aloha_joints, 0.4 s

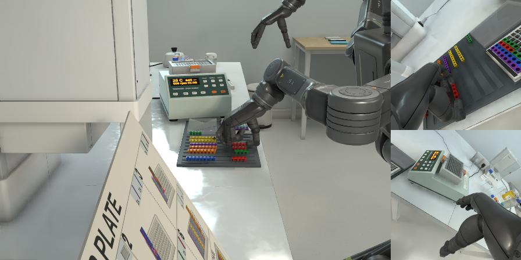R joints 41 131 -8 130 117 -56 31, 344 -343 1060, 0 0 -100, 100 0 0, 96, tips 15 -12 123, 21 106 124, 4 106 125, -13 107 122, -28 104 102. L joints 93 50 -85 126 52 -83 77, 480 156 857, 0 0 -100, -100 1 0, 21, tips 16 -20 106, 17 -70 107, 6 -43 73, -10 -40 65, -21 -39 58. Torso joints 186. Base. Camera 538 1297 1280, 5 -95 -31, -100 -4 -1
[1.630, 0.868, -1.477, 2.194, 0.903, -1.456, 1.336, 0.22, 0.016, -0.020, 0.106, 0.017, -0.070, 0.107, 0.006, -0.043, 0.073, -0.010, -0.040, 0.065, -0.021, -0.039, 0.058, 0.722, 2.283, -0.136, 2.276, 2.045, -0.974, 0.538, 1.00, 0.015, -0.012, 0.123, 0.021, 0.106, 0.124, 0.004, 0.106, 0.125, -0.013, 0.107, 0.122, -0.028, 0.104, 0.102, 0.186, 0.000, 0.000, 0.000]

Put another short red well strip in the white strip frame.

[1.674, 0.750, -1.443, 2.190, 0.938, -1.560, 1.403, 0.19, 0.016, -0.022, 0.105, 0.017, -0.066, 0.107, 0.006, -0.043, 0.069, -0.010, -0.040, 0.062, -0.021, -0.040, 0.055, 0.722, 2.282, -0.136, 2.276, 2.044, -0.974, 0.537, 1.00, 0.015, -0.012, 0.123, 0.021, 0.106, 0.124, 0.004, 0.106, 0.125, -0.013, 0.107, 0.122, -0.028, 0.104, 0.102, 0.186, 0.000, 0.000, 0.000]
